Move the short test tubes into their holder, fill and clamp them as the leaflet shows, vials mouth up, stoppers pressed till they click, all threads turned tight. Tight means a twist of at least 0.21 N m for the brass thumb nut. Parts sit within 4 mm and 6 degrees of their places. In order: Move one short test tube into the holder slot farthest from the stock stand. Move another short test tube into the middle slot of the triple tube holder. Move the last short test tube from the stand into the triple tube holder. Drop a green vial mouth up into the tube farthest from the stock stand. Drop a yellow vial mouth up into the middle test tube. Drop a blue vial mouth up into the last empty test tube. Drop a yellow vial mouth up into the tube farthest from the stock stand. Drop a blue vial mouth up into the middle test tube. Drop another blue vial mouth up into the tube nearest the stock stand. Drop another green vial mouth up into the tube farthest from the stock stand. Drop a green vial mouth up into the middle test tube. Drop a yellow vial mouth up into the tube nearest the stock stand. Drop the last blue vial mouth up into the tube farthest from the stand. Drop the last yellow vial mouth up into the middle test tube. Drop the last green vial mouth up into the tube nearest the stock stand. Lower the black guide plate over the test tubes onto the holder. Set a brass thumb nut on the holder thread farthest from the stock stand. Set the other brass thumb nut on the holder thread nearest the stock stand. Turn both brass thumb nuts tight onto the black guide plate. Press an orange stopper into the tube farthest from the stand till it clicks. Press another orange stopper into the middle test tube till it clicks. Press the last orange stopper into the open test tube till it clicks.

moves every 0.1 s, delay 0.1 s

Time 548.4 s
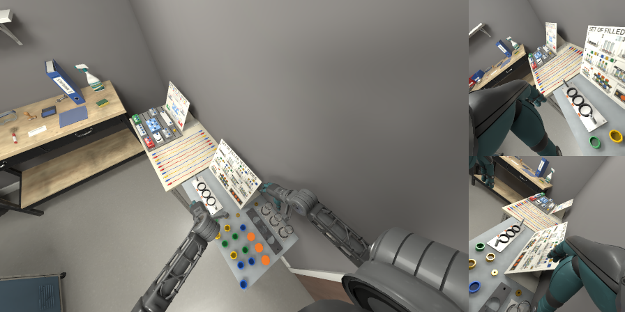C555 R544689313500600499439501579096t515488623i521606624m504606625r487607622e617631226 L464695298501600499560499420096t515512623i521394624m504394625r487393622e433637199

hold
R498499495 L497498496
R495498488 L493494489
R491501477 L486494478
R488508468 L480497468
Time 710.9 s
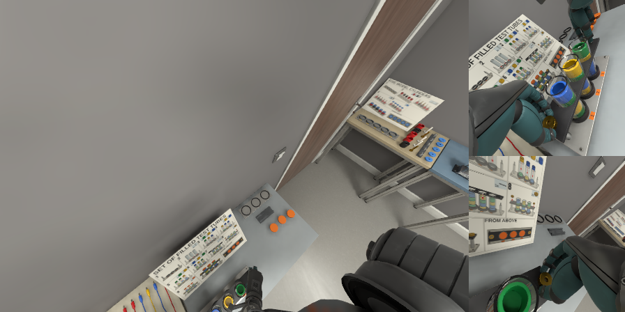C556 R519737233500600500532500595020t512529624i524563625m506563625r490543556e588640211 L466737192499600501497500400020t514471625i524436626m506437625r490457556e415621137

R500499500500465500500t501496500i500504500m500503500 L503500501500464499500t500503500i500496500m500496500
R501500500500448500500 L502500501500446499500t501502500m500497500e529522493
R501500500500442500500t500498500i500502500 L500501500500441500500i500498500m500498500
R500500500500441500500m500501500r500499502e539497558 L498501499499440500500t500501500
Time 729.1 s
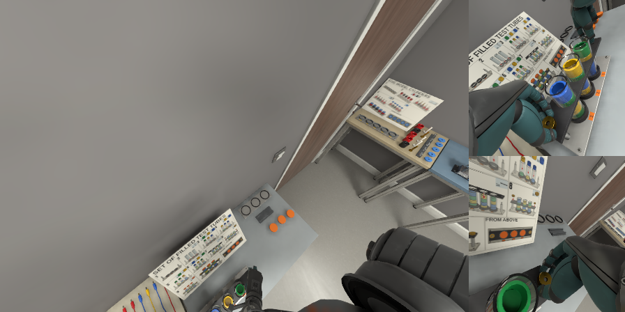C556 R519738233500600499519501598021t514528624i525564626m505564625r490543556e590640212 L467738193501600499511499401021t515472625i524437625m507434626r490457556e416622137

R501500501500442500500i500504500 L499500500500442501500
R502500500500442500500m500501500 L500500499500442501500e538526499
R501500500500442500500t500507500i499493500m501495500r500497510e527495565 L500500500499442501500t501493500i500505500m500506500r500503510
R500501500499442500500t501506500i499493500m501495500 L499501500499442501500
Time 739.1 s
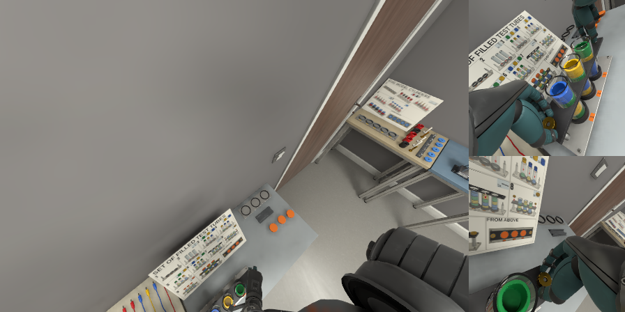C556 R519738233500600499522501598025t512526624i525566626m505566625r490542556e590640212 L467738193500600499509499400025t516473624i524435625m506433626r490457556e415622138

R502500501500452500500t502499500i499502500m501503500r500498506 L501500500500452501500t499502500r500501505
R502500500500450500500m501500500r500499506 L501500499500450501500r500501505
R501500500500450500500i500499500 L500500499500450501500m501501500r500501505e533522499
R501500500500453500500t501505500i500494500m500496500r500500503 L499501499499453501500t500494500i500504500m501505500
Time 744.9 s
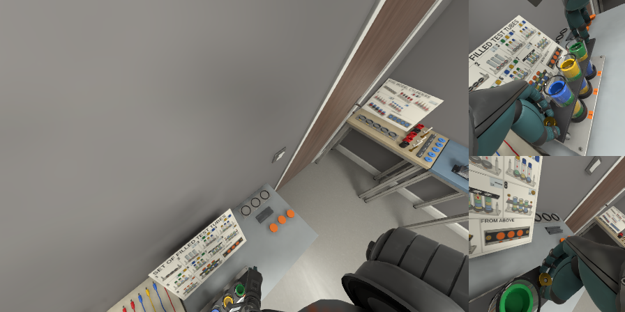C556 R518738233500600500533500595020t510529624i525562625m506565625r490543556e586640209 L467738193500600499497499400019t522471624i524436625m505438625r490457556e413621139

R501500501500469500500t503495500i499506500m500506500r500498504e528501524 L501500500501469500500t497505500i500494500m501493500r500501504e515512496
R500500501500455500500t504496500i499505500m500503500r500499505 L500500500500456500500t495504500r500501505
R501500501500448500500t504498500r500499505 L500501501500448500500t495502500m501497500r500501506
R501500499499450501500t503505500i500496500m500496500r500499507 L500501499499449500500t496494500i499505500m501505500r500501506e532523497
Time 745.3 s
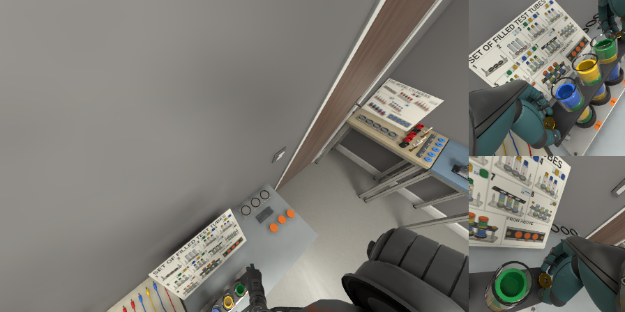C556 R519738233501600500490500599031t512524624i524569625m506571625r490541559e597640219 L467738193501600500539500408030t519476624i524430625m505431625r490459560e420626137

R500500499499467501500t501505500i500496500m500495500 L499500499499466501500t497494500i499505500m501505500
R500499500500486501500i500496500 Li500505500m500505500
Rt500498500i500496500m500495500 Li500505500m500499500
Ri500496500m500495500 Lt500501500i500505500
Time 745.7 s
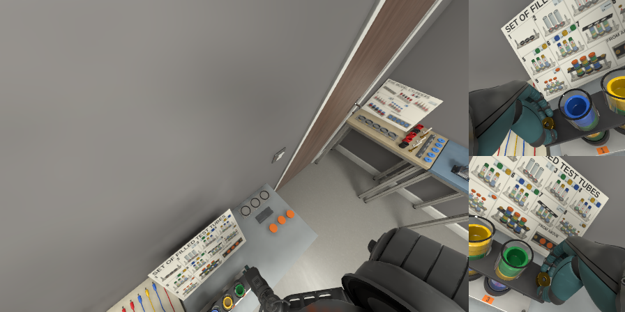C556 R519738233501600500444501583024t514527624i524566625m506566625r490540566e607639231 L467738193501600499578499438023t515472625i524435625m506433626r490460566e428632136

Rt501499500i499500500m501500500 L500500500500500500500t500496499i500502499m500503499
Rt501510498i499497499m500497498r500500499 L500500499t501484496i499505498m500509497r500499498
Rt502520495i499492497m500493496r500500497 Lt501481495i499506498m500510497r500500497
R500500500500502500500i499491497m499492496 L500500499500502500500t501481494i498508497
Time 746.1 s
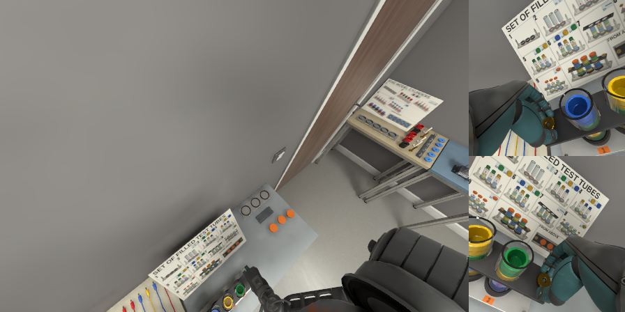C556 R519738233500600500444500583023t515527624i523565625m507564625r490540566e607639232 L467738193501600499578499438021t516471624i524436625m506435625r490460565e428632136

R499500500500516500500t502517495i499490497m499491497r500500497 L499500500500516500500i498509497m499510496r500500497
R499500501500532500500r500500497 L499500500500532500500t500481494r500500497
R498500500500541500500t502519494i498490497r500500497e471503464 L499500500500540500500t499479492i499511496m500511495e474483504
R499500501500543500500t506522493i498490497m500491497r500500497 L500500501500543500500t496476491i499513496m500511496r500499497
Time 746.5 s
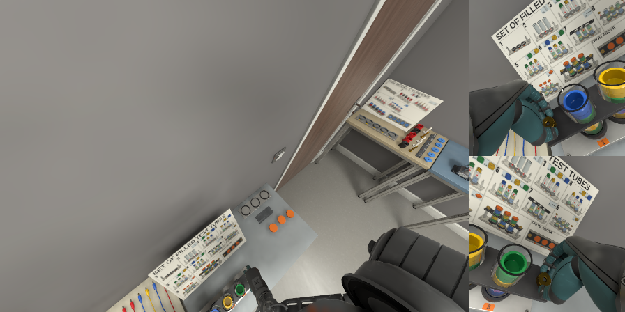C556 R519738233500600499464501593019t512529623i524563625m506563624r490540562e603640225 L467738193500600499562499422019t520470624i523436625m505436625r490460561e424629136

R499500501500543499500t509524492i498489497m500489496r500500497 L500500502501543500500t495475490i498514496m501512496
R500500500500541499500t512526491m500488495 L502499502501541499500t494475490m501510496r500499497
R500500500500527499500t514526491r500501498 L500499500500527499500t493475490i498511496m500511495
R500500500500511500500t516526491i497491496m499487494 L499500500500511500500r500499498
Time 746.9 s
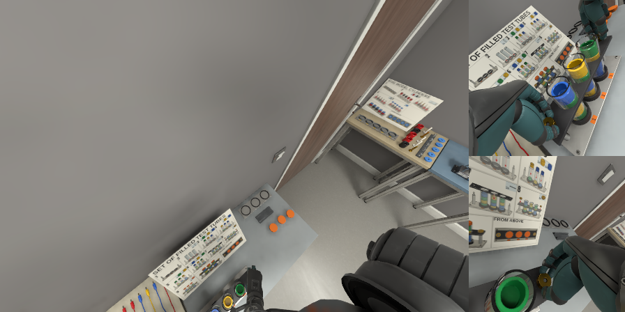C556 R519738233500600499524501597017t507530623i525560625m507563625r490540559e589640211 L467738193500600500506500400015t522468624i523438625m506437625r490459558e415622138

R501500500500503500500 Lt490476490
Rt518525491i497490496m499486494r500501499
Rt519525490 Lt488477490r500499499
hold
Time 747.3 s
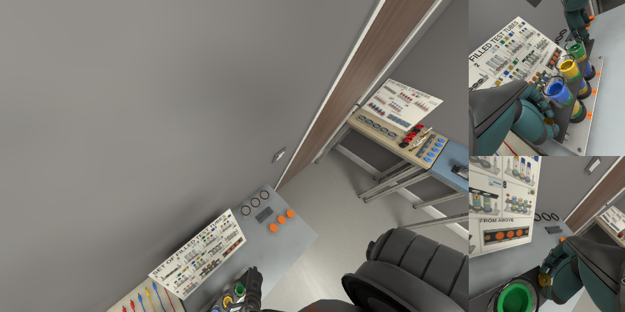C556 R519738233500600499533500594017t507531623i524562624m506563625r490541557e586640209 L467738193500600500496500400014t523467623i524439625m504437624r490458556e414621139

Rt519525490i497488496r499501499
R497501501 Lt487478491m501512495
hold
Rt519526490i496486495
Lt487478490i499508497
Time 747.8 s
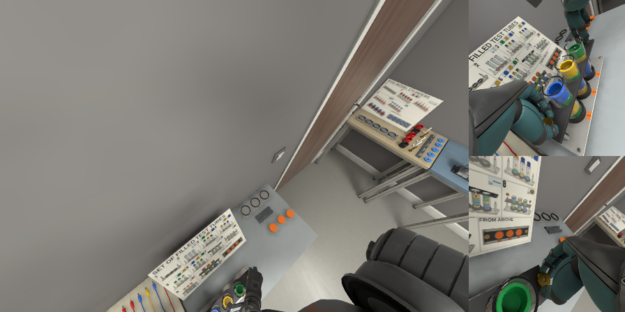C556 R519738233500600500533500594017t509531623i525563625m507563624r489543556e586640209 L467738192500600500496500400014t521467623i524440624m504436625r490457555e413621139

hold
Rt511515496i498492497m499493497 L497499501t494488496i499504499m501507497
R497500501t501501500i500499500m500499500 Lt499499500i499500500m500501500e497499504
Rt500498500i500502500m500502500 L497499502t500502500i500498500m500499500
